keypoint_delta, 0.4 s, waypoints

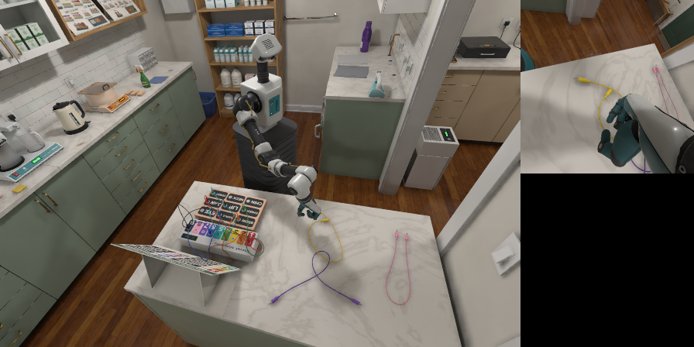R 122 939 699, -31 94 -13, 93 33 16, 5, tips 18 32 106, 18 62 108, 7 43 74, -10 40 66, -21 39 59. Base. Camera 1898, -6 68 73, 100 9 0

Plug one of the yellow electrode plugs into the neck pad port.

R543528561570522520566507539t500499500i500500500m500500500r500500500l501501499 B500500500
